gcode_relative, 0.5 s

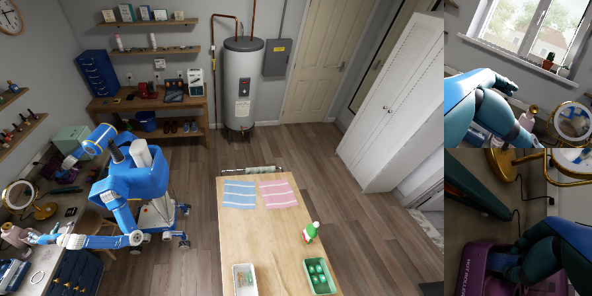R 650 -144 15, 40 -42 -81, 72 69 -1, 22, tips 15 26 125, 21 60 125, 4 66 125. L 364 420 225, 66 -71 -24, -75 -58 -32, 96, tips 15 12 123, 21 -106 124, 4 -106 125. Base. Camera -588 953 1280, -5 -71 -70, -100 9 -1

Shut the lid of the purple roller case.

T1 G91 G1 X0.0 Y0.0 Z0.0 A0.0 B0.0 C0.0 S37.6
T1 M100 (thumb) 0.6 -6.2 0.0
T1 M100 (index) 0.1 13.8 0.0
T1 M100 (middle) -0.1 8.3 -1.3
